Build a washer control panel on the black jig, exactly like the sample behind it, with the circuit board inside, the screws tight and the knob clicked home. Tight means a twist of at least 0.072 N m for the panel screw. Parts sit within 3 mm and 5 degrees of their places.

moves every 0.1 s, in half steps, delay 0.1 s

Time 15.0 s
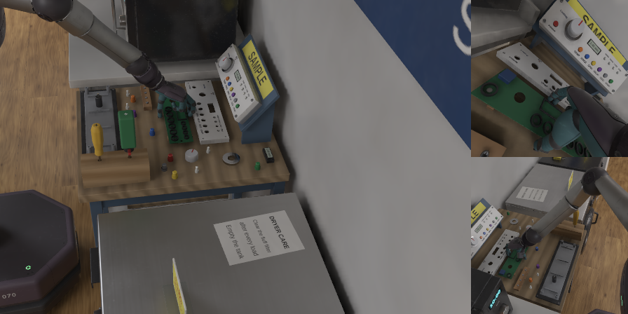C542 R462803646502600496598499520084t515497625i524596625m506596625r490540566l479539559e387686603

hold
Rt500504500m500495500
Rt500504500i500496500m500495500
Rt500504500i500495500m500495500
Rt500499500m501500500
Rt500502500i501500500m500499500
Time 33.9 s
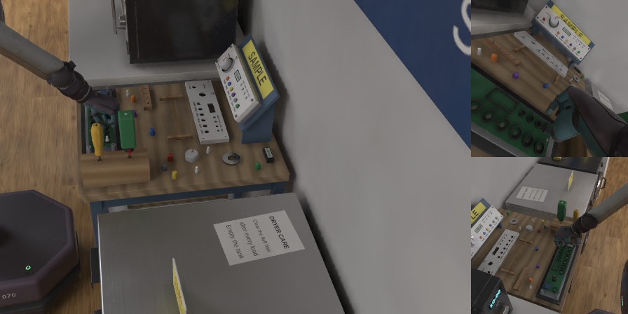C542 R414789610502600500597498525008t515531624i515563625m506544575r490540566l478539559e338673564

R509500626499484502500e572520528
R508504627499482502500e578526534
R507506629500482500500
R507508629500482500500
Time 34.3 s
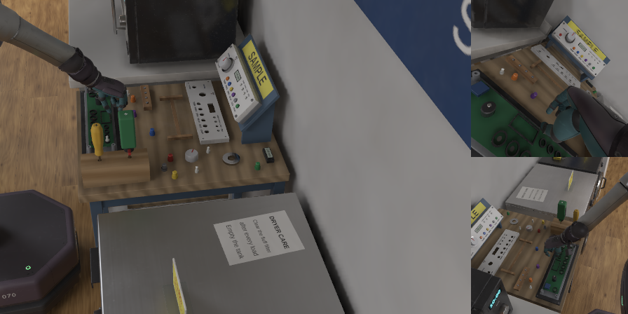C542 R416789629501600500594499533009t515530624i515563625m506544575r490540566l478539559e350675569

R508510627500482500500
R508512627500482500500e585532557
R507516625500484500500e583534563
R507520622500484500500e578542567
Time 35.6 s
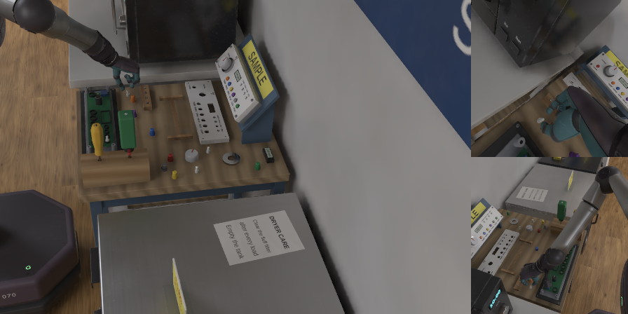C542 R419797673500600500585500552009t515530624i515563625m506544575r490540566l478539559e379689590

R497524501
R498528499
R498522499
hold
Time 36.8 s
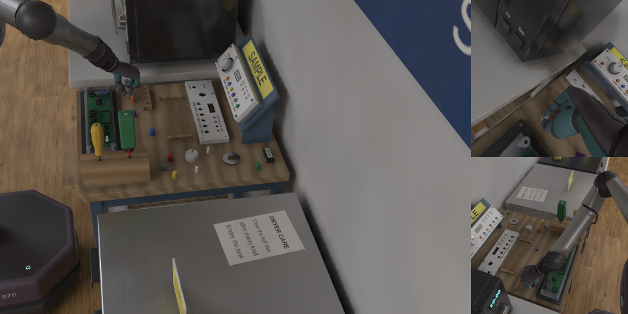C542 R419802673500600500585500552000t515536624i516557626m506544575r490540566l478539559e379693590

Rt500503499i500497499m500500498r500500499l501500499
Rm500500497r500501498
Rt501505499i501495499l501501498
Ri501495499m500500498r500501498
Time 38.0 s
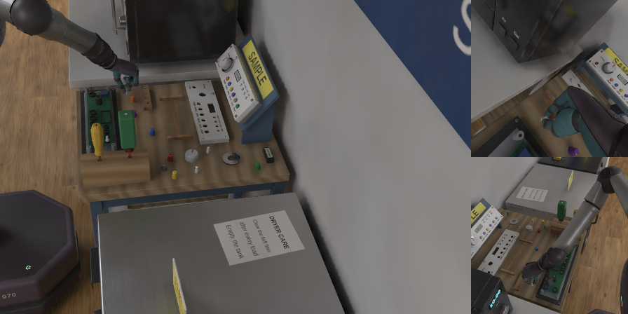C542 R419797669500600500586500550000t515536625i516555626m506544571r490541563l479540557e376688587

R486476378500518500500e422458435
R485478373500518500500e416462438
R485482373500520500500e416464446
R485486373500520500500e414466449
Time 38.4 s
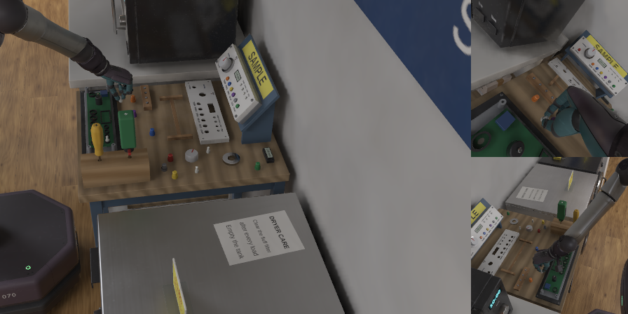C542 R417793649500600500591500541000t515536625i516555626m506544571r490541563l479540557e364682576

R484490375500520500500e415470455
R484492375500518500500e421472465
R485496376499518502500e426476471
R486502383499518502500e433484475
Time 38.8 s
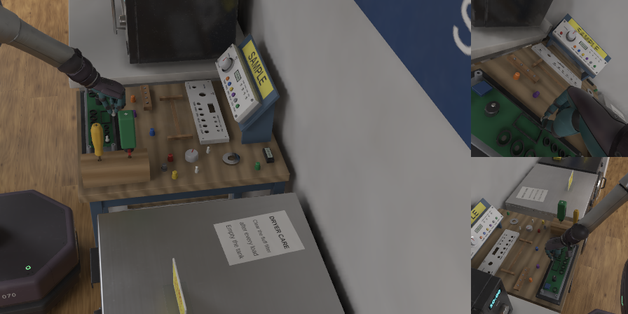C542 R414791627500600500595500530000t515536625i516555626m506544571r490541563l479540557e349676568

R489510404500514500500e449496480
R490516433498510499500
R494514464498506499500
R495506485
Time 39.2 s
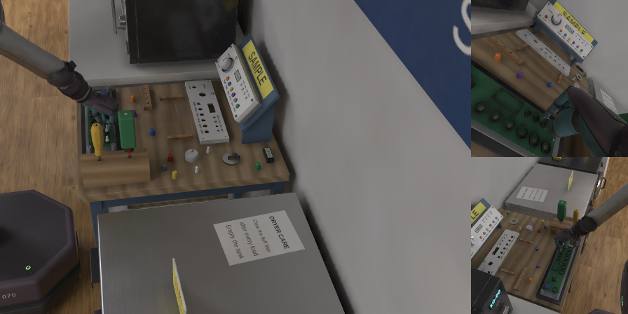C542 R412792609500600500598500522000t515536625i516555626m506544571r490541563l479540557e339675564

hold
hold
hold
R502502501502500497500
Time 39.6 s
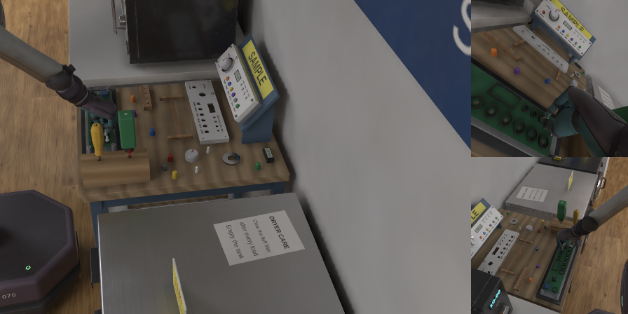C542 R412793607500600500598500520000t515536625i516555626m506544571r490541563l479540557e338676564

R504506500505500496500
R503510499
R500514500
R499510502501500498500
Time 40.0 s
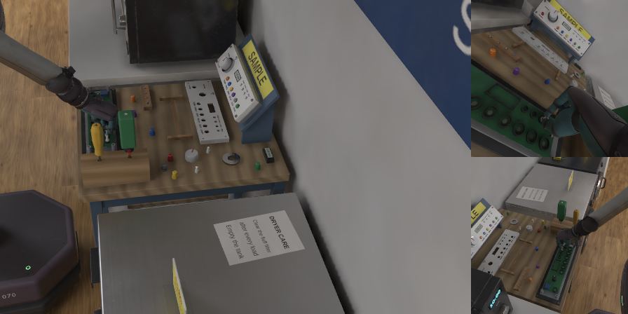C542 R413794607502600502598498520000t515536625i516555626m506544571r490541563l479540557e336678563

hold
hold
hold
hold
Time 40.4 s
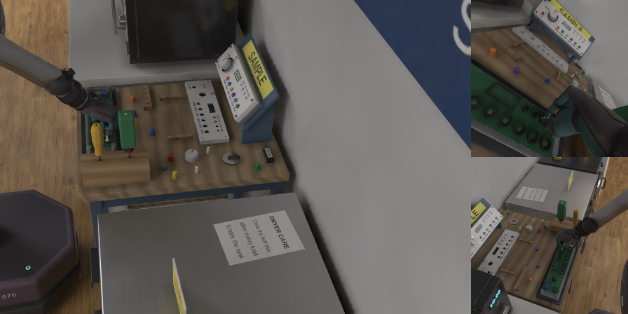C542 R413795607502600502598497520000t515536625i516555626m506544571r490541563l479540557e336680562

hold
R500500504
hold
hold
R499500502
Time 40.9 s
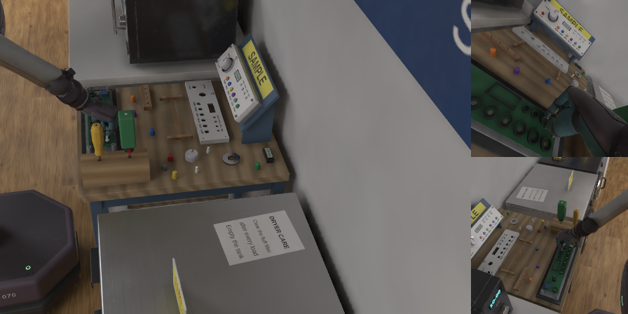C542 R413795607502600502598497520000t515536625i516555626m506544571r490541563l479540557e336680562

hold
hold
Rt500502499i500498499
Rt499500500i500499500
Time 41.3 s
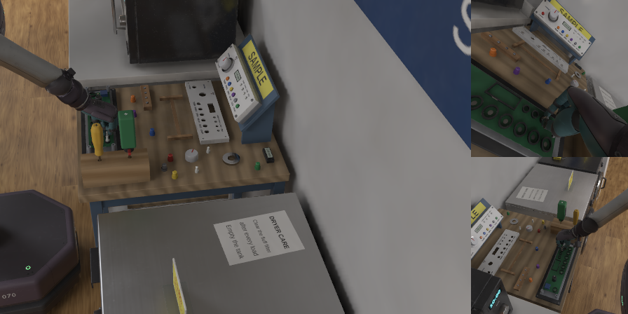C542 R413795607502600502598497520000t515536625i516555626m506544571r490541563l479540557e336680562

Rt500498500i500502500
Rt501496500i500504500
Rt500493500i499508499m500500501r500500501l500500501
Rt500496499m500500502r500500502
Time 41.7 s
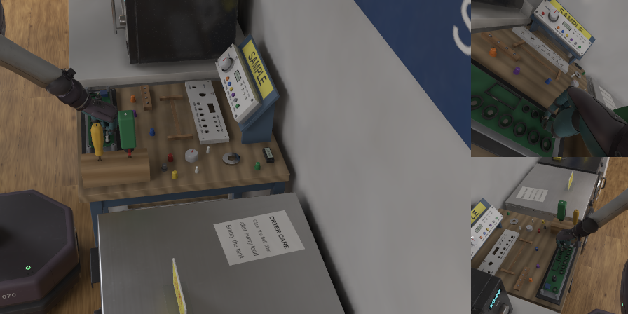C542 R413795607502600502598497520001t515534625i516556626m506544571r490541563l479540557e336681562

Rt500499500i499504500l500500502
Rm500500502
R499492502t500501500r500499501l500499501
R499478502i500499500
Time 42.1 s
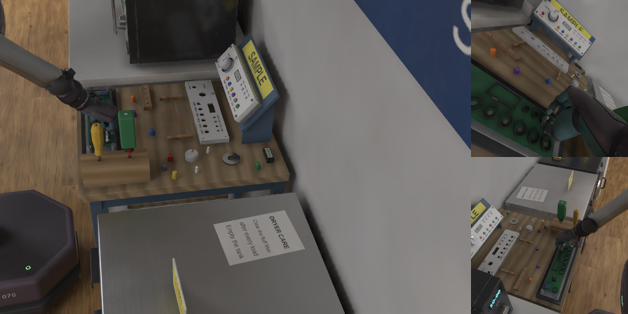C542 R413795607502600502598497520007t515531625i515563626m506544573r490541565l479540559e336681562

R508466503
R524464503498502499500
R552472499496504500500t500498500i500502500
R587482493493506500500
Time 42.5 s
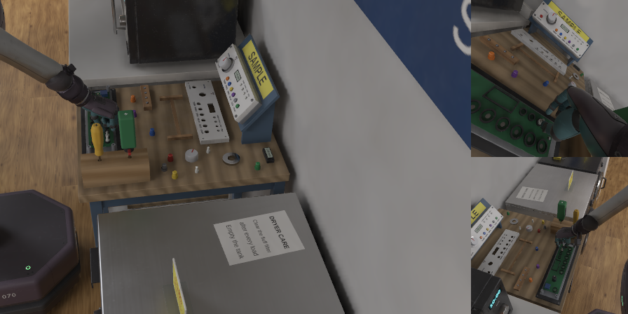C542 R414791608502600502598497520006t515531624i515562626m506544574r490540566l479539559e337676563

R610490486491508499500e596478550
R625496476491508499500e605480563
R626502468491510499500e605486570
R626504460489508498500e604490579
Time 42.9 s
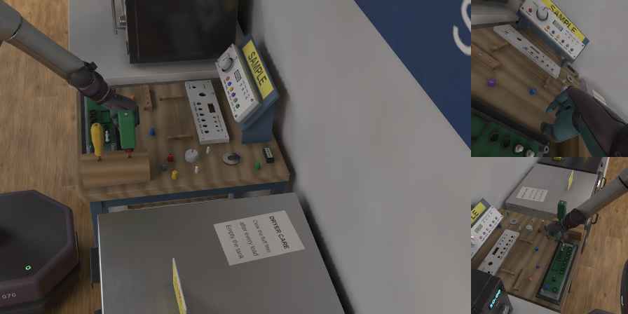C542 R431789605502600498599498516009t515530625i515564626m506544574r490540566l479539559e353671571

R623504454488510500500e604494590
R620506447488508500500e604500602
R617508443489510498500
R616510438489508498500
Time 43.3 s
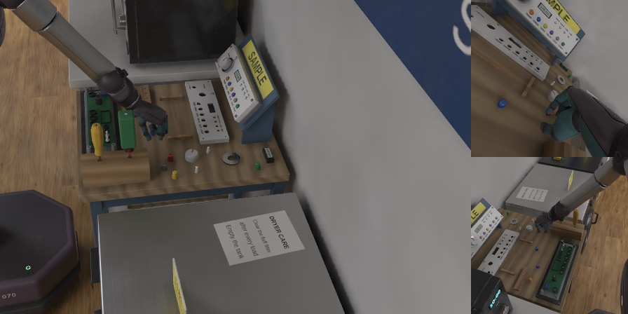C542 R453791596501600492599500511009t515529625i515564626m506544574r490540566l479539559e371669587

R611514435491508499500
R609516431489508498500
R593518440491508499500
R570520452491506499500
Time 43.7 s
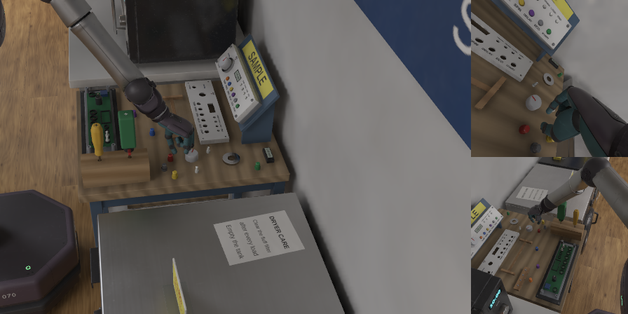C542 R473794585501599487600500506009t515529625i515564626m506544574r490540566l479539559e388678608

R542518470
R518514483
hold
hold
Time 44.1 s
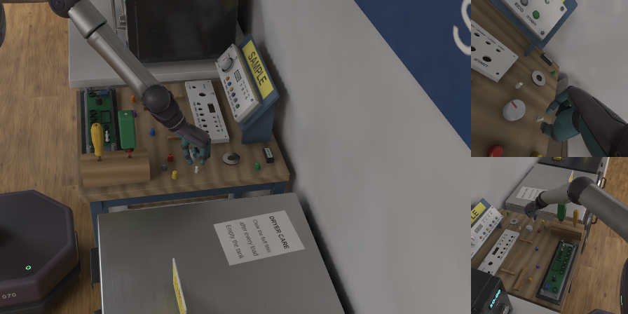C542 R483796578501599483600500503009t515529625i515564626m506544574r490540566l479539559e393691616

hold
hold
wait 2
R496496500
hold
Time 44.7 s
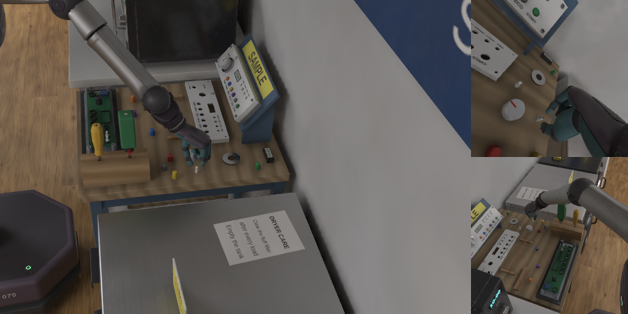C542 R483797578501599483600500503009t515529625i515564626m506544574r490540566l479539559e393692616

R496496500
hold
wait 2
R498504503
R500512504
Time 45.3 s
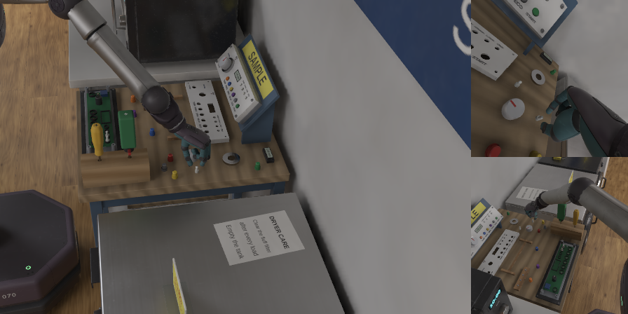C542 R483797578501598483600500503009t515529625i515564626m506544574r490540566l479539559e393691616

R500522504
R499528502
R497522501
hold
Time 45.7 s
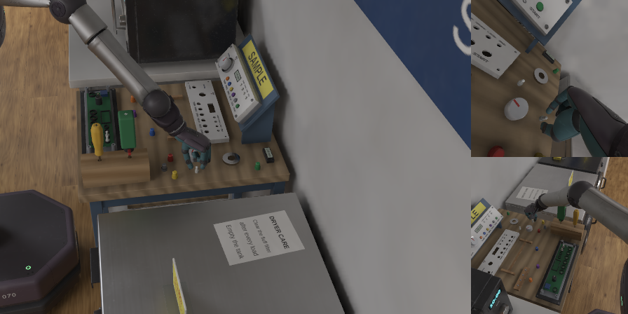C542 R483801578500599483600500503009t515529625i515564626m506544574r490540566l479539559e393695616

hold
Rt500506500i500493500
hold
Rt500506500i501493500
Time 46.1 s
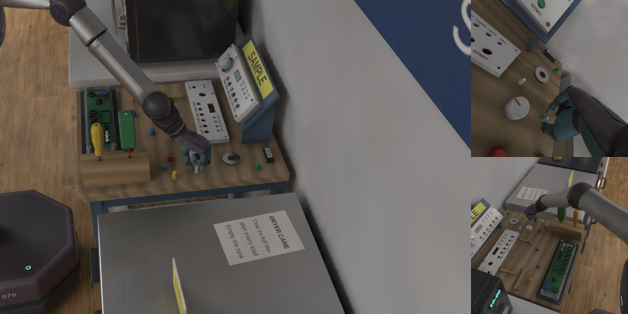C542 R483802578501598483600500503006t515532625i515561626m506544574r490540566l479539559e393697615

Rt500505500i501493500
Rt500505500i501493499
Rt500503500i500496500
Rt501503498i501495498m500499499r500500499
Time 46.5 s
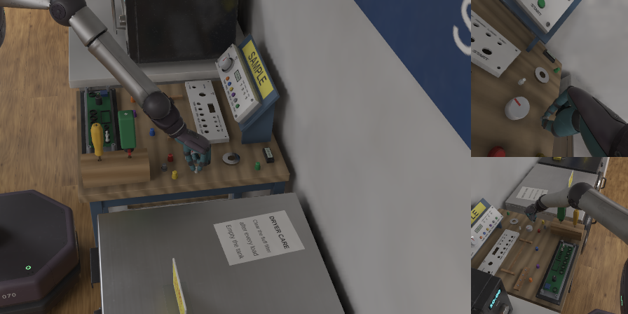C542 R483802578501598483600500503000t515536625i516555626m506544574r490540566l479539559e393696615

Ri501496498m500499498r500501498l500501498
Rm500500497
Rt500505499r500501498
hold
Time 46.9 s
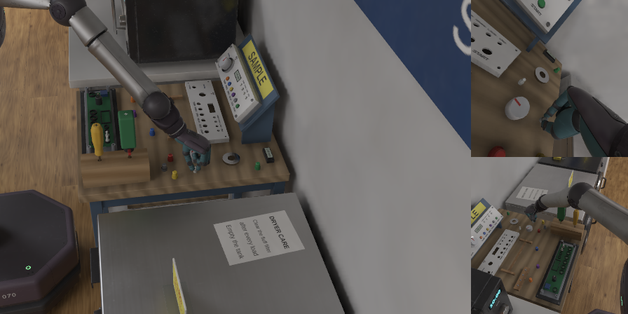C542 R483802578501598483600500503000t515534625i517552626m506544572r490541564l478540558e393696615

hold
R496482502
R491464504
R471444513500498500500
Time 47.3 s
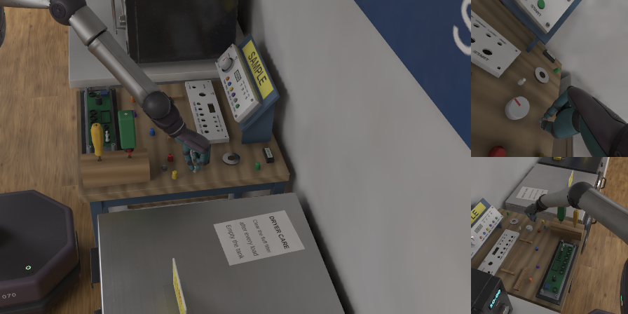C542 R483801578501598483600500503000t515533625i517551626m506544571r490541563l478540557e393696615

R445434525500496500500
R414438541500494500500
R392450553500492500500
R380462560501492503500
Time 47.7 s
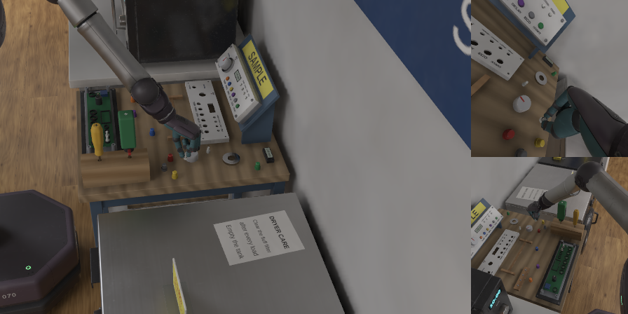C542 R473791582501598482600499505000t515533625i517551626m506544571r490541563l478540557e390678611

R377472562501492503500
R376480564502490501500
R376486564500490500500
R377490562500490500500
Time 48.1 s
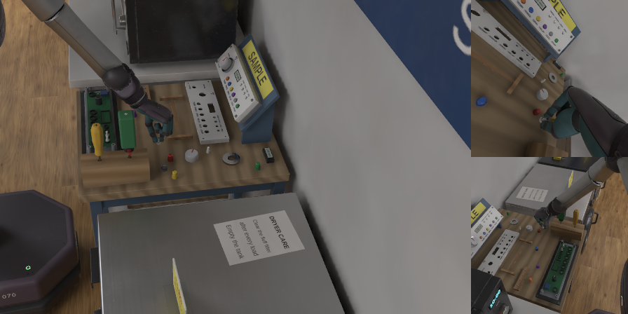C542 R452786593501598483599500510000t515533625i517551626m506544571r490541563l478540557e373665591

R377494562500492500500
R377502562502492501500
R376508560502492501500
R379516559503492499500e432536443
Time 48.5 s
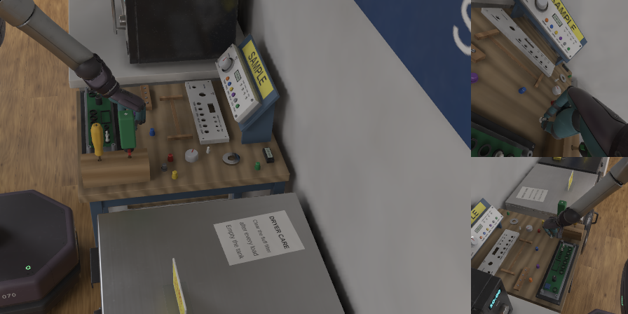C542 R431786603502598482599500515000t515533625i517551626m506544571r490541563l478540557e358665578

R386524554501494498500e438548448
R410532546501494498500e455556458
R438536532e475552473
R466526517e490538486
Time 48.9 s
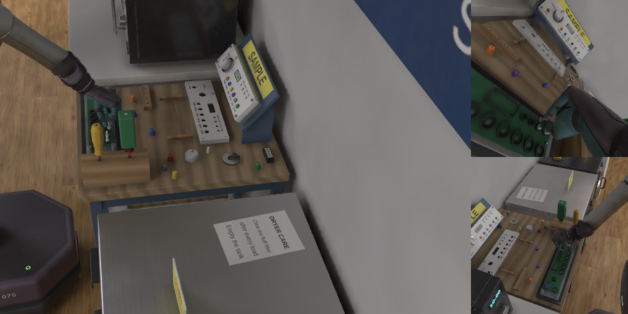C542 R413790612504598483598499519000t515533625i517551626m506544571r490541563l478540557e347672569

Re494516491
hold
R499500502
hold
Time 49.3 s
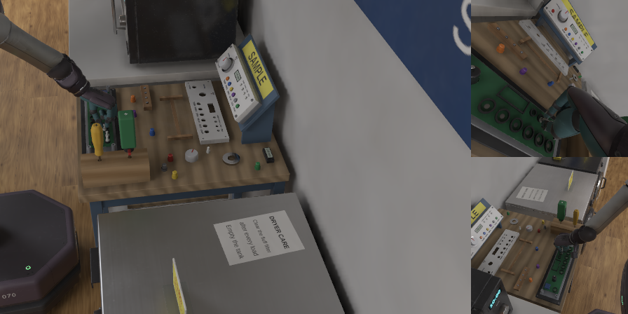C542 R411793613504598483598499520000t515533625i517551626m506544571r490541563l478540557e346676566

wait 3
R499500502
hold
hold
R504500500499498502500
R509498501
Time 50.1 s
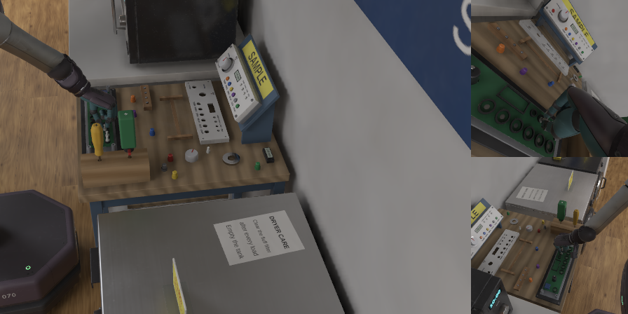C542 R411793614504598483598499520000t515533625i517551626m506544571r490541563l478540557e346676567

R509500501
hold
R500504500
R497508501
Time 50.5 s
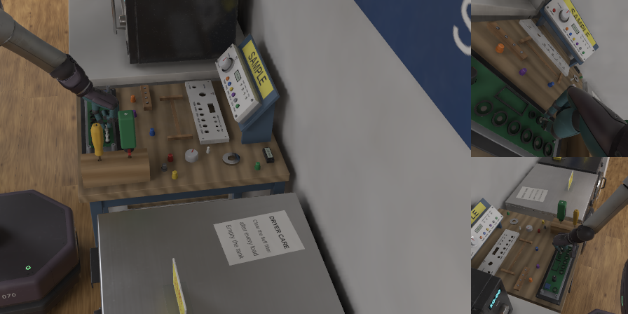C542 R412793614503598483598500521000t515533625i517551626m506544571r490541563l478540557e348676568

R497510501
R499510502
R499508502
hold
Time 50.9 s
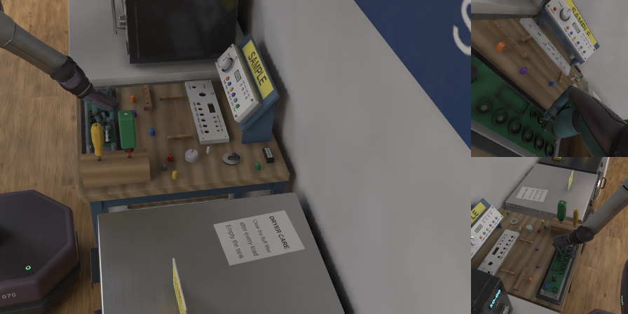C542 R412795613503598483598500521000t515533625i517551626m506544571r490541563l478540557e348677567

hold
Rt502506498m500500499r500500499l501500499
hold
hold
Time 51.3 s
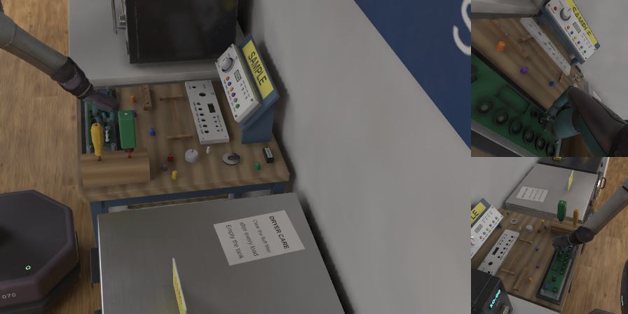C542 R412795614503598483598500521000t515533625i517551625m506544570r490541563l479540557e348678567

Rt501503499
Rt499500500m500500501r500500501l500500501
Rt500498501i500502501
Rt500496500i499505501
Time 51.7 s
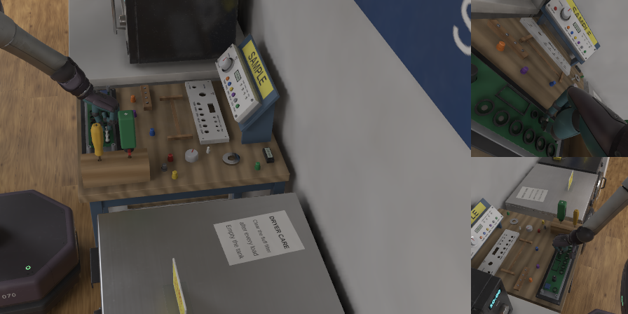C542 R412795614503598483598500521000t514532625i517550625m506544570r490541563l479540557e348678567

Rt501492500i498516501m500500501
Rt501490499i498520499m500500502r500500502l500499501
Rt500496499i498513499m500500502
Rt500503499i499504499m500500502l500500502
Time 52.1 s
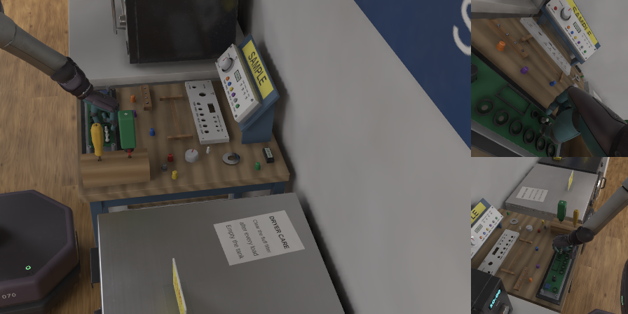C542 R412796614503598483598500521016t515523625i515565626m506544572r490541564l479539558e348678567

Rr500499501l500500501
Rt500504500i500498500m500500501
R497490501
R497476501
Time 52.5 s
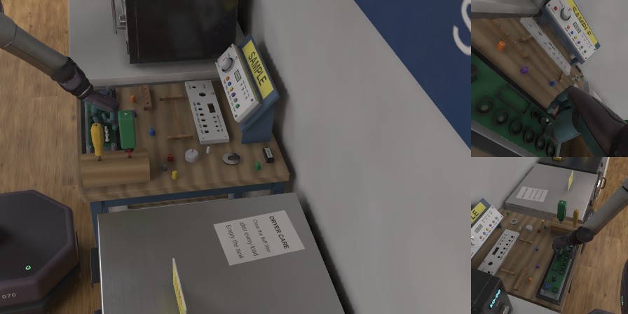C542 R412796614503598483598500521012t515528624i515566625m507544574r490540566l478539559e348678567

R507466500e499466509
R525466497e509464515
R556472493t500502500i500497500e529466525
R590480488m500500499r500500499l501500499e553470540
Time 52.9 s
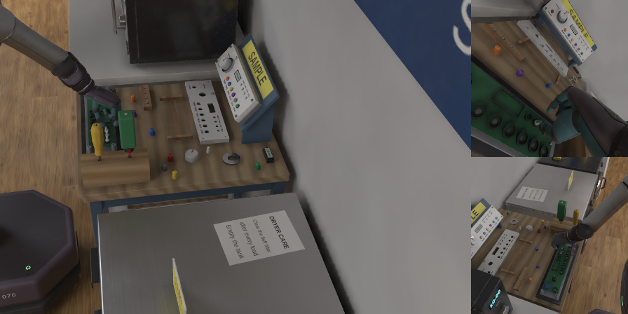C542 R415791613503598483598500521012t515528624i515566625m507544574r490540566l478539559e349673569

R615488485m499500500r499500500l501500500e570478550
R628496480m500500501r500500501
R632498481l500500501
R632502481
